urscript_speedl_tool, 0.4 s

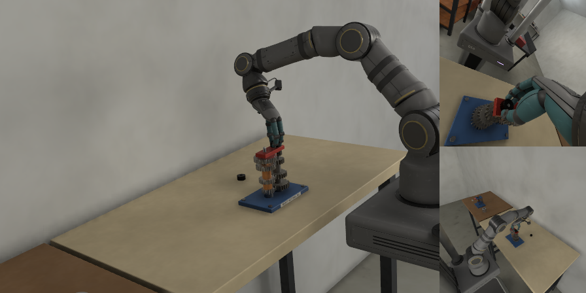R 93 471 1444, 1 100 0, 30 0 -96, 18, tips 12 23 104, 20 53 106, 5 54 105. Base. Camera 624, -3 31 95, 99 11 0

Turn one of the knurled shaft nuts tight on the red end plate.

speedl(in_tool([0.000, 0.000, -0.001, -0.01, -0.01, 2.13]), a=5)
rq_move(251)
set_thumb([0.003, 0.019, -0.013])
set_index([-0.002, -0.012, -0.006])
set_middle([-0.001, -0.012, -0.007])
set_base([0.000, 0.000, 0.000])
